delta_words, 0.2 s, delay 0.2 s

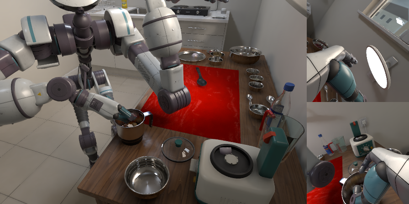R -104 460 617, 55 67 50, 67 0 -75, 23, tips 24 27 133, 25 88 135, 9 54 93. L 238 81 812, 80 23 -56, -57 0 -82, 119, tips 21 13 152, 30 -130 154, 6 -130 154. Camera 595, -1 55 83, 100 2 0

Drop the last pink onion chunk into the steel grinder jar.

R right 9 up 19 near 5 tipnear 2 ccw 2 tipleft 1 open 1t500500500i500500500m500500500 L right 0
